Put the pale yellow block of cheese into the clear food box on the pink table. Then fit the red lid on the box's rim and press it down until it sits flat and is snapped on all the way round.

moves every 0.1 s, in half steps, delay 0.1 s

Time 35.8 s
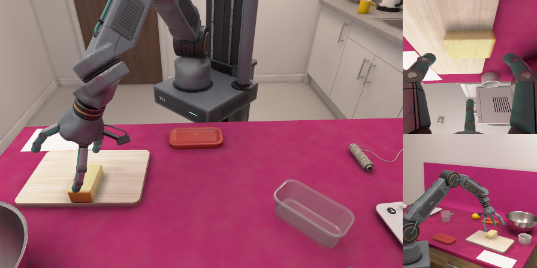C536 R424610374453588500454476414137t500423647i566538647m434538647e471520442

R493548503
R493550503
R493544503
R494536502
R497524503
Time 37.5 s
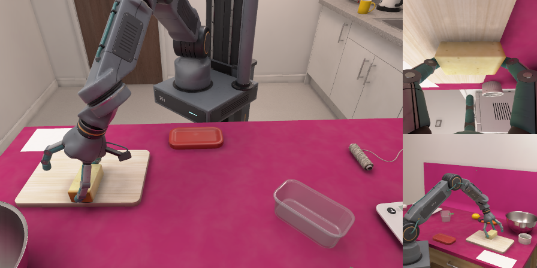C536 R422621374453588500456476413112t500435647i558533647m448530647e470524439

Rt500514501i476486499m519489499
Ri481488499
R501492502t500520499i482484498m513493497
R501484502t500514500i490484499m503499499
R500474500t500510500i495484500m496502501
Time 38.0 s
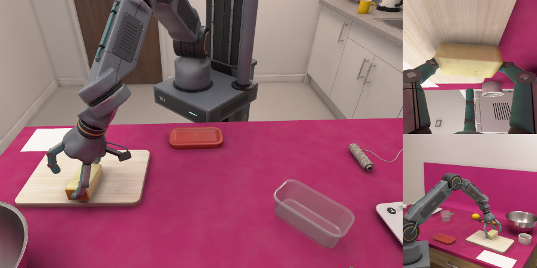C536 R422621374453588500456476413088t500437647i546534647m469518645e470524439

R499464503t500507501i497486500m491505502
R499460503t500506500i496489500m491505501
R499456503t500505500i495491500m493504500
R501464502t500504500i495492500m495503500
R501474502i495493500m496502500
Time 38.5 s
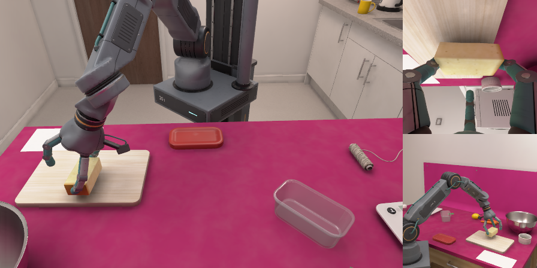C536 R422614374453588500456476413099t500435646i551532647m459524646e470521441

Rt500504501i495494500m497502500
R499494503m497501500
Ri496495500m498501500
hold
R503496503t500504500m499501500
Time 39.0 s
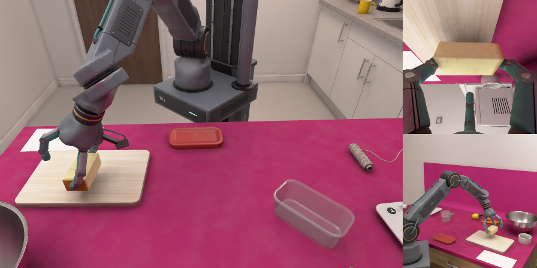C536 R422612374453588500456476413103t500434646i552532647m455526647e470521442

R523486497
R548474491500498500500
R578462485500494500500
R600454480500490500500
R618450477499484498500
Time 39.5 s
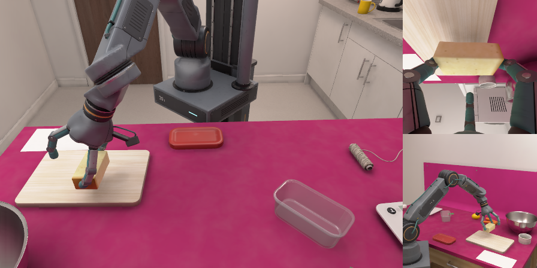C536 R433607372452588499458476412103t500434646i552531646m455526647e476518443

R626454476499478498500
R633462475500474500500
R634470474500472500500
R636480474500472500500
R636488474500472500500
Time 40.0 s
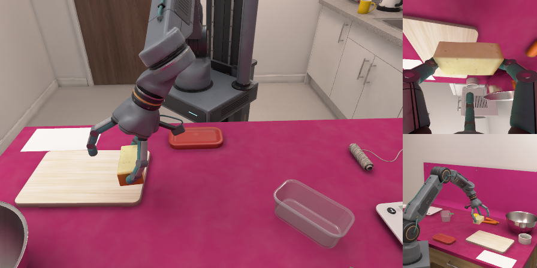C536 R460600366453588490475476406103t500434646i552531646m455526647e490515445

R636492472500472500500
R636496472502472499500
R634496474501472497500
R636498474499472498500
R636498474499472498500
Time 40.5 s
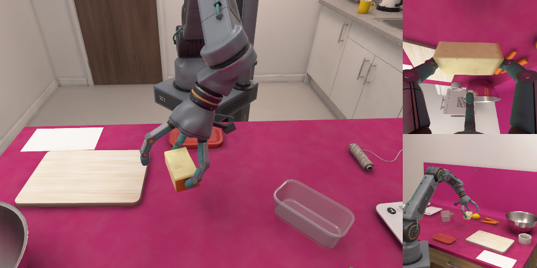C536 R489600360456588482494477403103t500434646i552531646m455526647e503516444

R636498472500472500500
R636496472500470500500
R636498474500472500500
R636496474499472498500
R636498474499472498500
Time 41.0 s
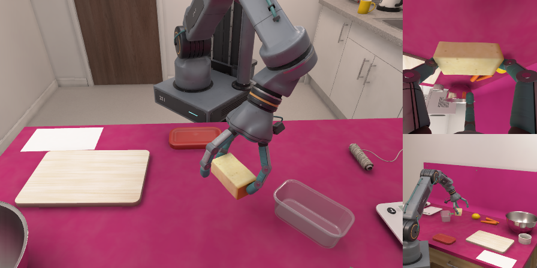C536 R517600354460588473513477404103t500434646i552531646m455526647e517523442

R636496472499472498500
R634498473500472500500
R629504472500476500500
R622512475498480501500
R600526480
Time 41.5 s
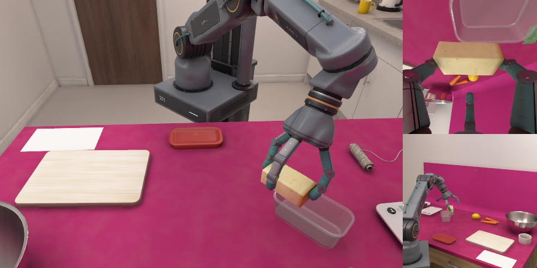C536 R545601348465588467531477408103t500434646i552531646m455526647e530536438

R574536486
R543530493499496498500
R520516496
hold
hold
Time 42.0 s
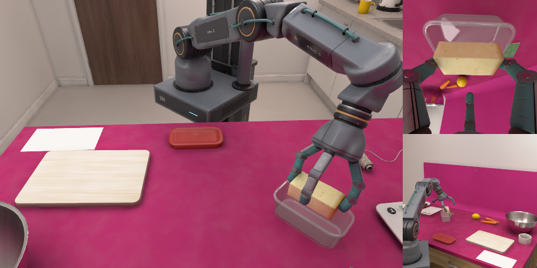C536 R555606346467587465534476409103t500434646i552531646m455526647e536546436

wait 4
R497498503
hold
hold
hold
R496516502500498500500
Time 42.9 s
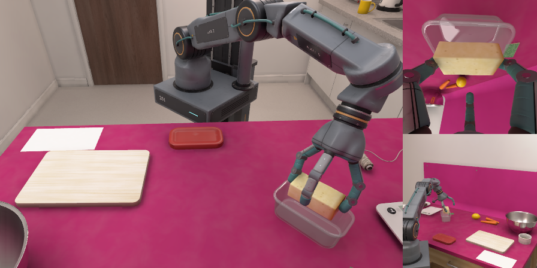C536 R555606346467587465534476409103t500434646i552531646m455526647e536546436

R496536502498494501500
R496554502
R497560503
R499560503
R499554503500498500500
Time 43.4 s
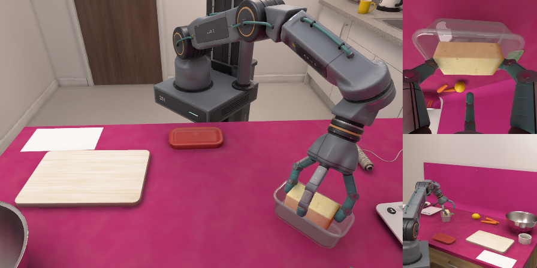C536 R555617346467587463536476410103t500434646i552531646m455526647e536546436

R499544503
R499536503
hold
R499508503
hold
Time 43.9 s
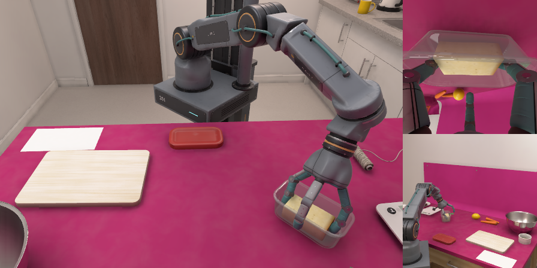C536 R555624346467587463537476410103t500434646i552531646m455526647e537549435

hold
hold
R498496501t500502500i498498500
R498492501t500499500i500500501
R498482501t500498500i502501500m498501500
R496464502t500496500i503502500m496502500
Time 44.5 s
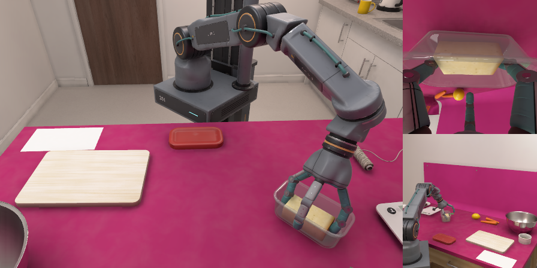C536 R555623346467587463537476410106t500433646i553532647m454526647e537548435

R497440503t500491500i509505500m486508500
R494418507499500498500t500495500i509504500m486508500
R482406525501498491500t500499501i505502500
R465406547502494484500t500503501
R445430575503490475500
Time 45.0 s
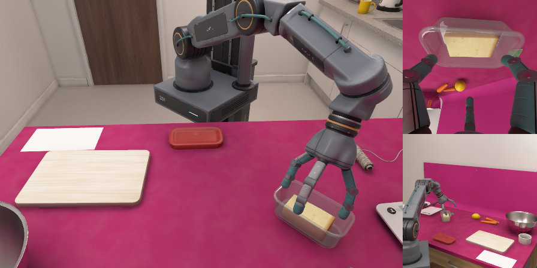C536 R553608349471588463537474411126t500428647i561536647m440535647e533536439

R431460596506486467500i500499500
R422486608507484460500
R419496614508484458500
R418500614510484457500
R419502612513484458500
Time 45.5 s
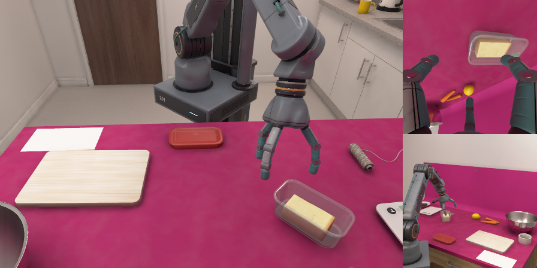C536 R538604369500594465539468414125t500429647i561535647m439535647e513508456

R422502604512486460500
R426504598512486462500
R431502594513486464500
R432502591513486464500
R431502594512486462500
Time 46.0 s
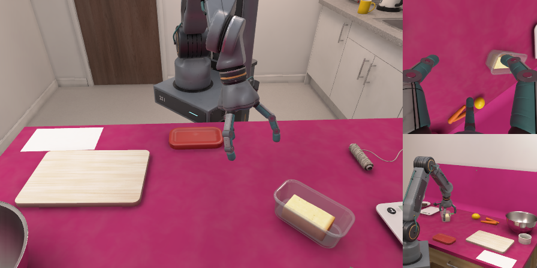C536 R524605390528593475539466415125t500429647i561535647m439535647e497498467

R427502600514484462500
R423502606515482459500
R422502608517482458500
R422506608520482459500
R423512608521482461500
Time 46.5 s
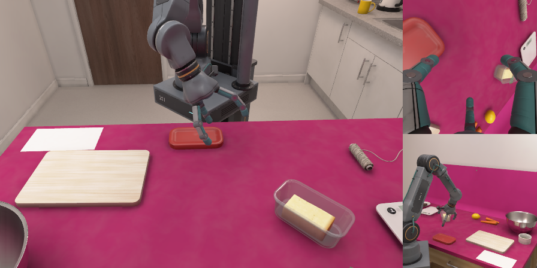C536 R508605411555583490539464415125t500429647i561535647m439535647e483496471

R430522603518484466500
R440534594515488474500
R459548573510492483500
R476556551
R490544528503496497500
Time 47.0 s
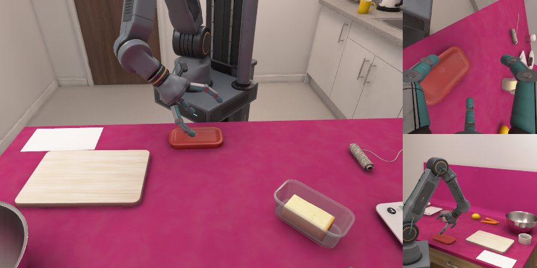C536 R497613429569572502539465415125t500429647i561535647m439535647e470501466

hold
hold
hold
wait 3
R501500502
R503500501
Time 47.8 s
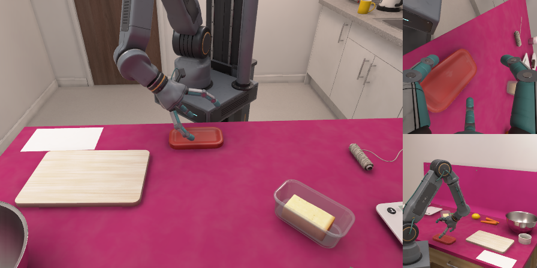C536 R497616430569572503540466415125t500429647i561535647m439535647e469502464

hold
hold
hold
R503514501t500499500i501501500m498501500
R504528500499500498500
R507540501
